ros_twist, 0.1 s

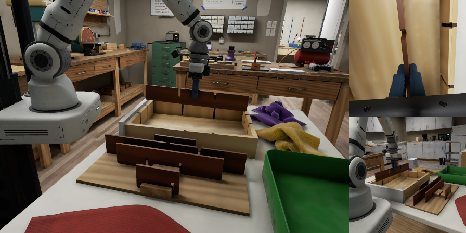R 555 35 128, -3 1 -100, 28 96 0, 6. Camera 411 -771 345, 8 93 -35, 100 -8 3

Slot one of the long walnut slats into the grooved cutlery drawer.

twist: {linear: {x: 0.020, y: 0.011, z: -0.030}, angular: {x: 0.00, y: 0.00, z: 0.17}}
gripper: {position: 0.000}
